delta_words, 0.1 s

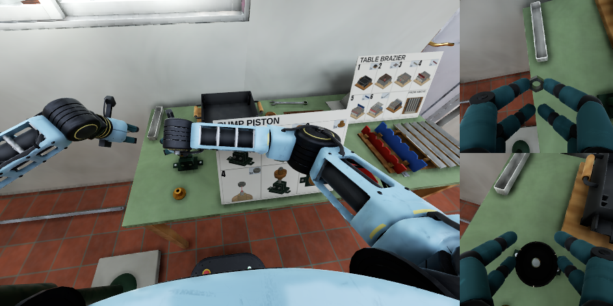R -179 444 381, -28 77 57, 90 0 44, 44, tips 19 -31 131, 19 30 130, -19 35 131, -19 -34 131. L -354 406 382, -14 81 57, 98 18 -1, 13, tips 19 15 130, 19 -15 131, -19 -9 129, -19 9 129. Base. Camera 1374, 0 80 60, 100 0 0

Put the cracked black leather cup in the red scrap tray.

R up 7 open 3t500498501i500503501m500497500r500502500 L close 13t500497499i500506498m500500500r500500500 B500500500
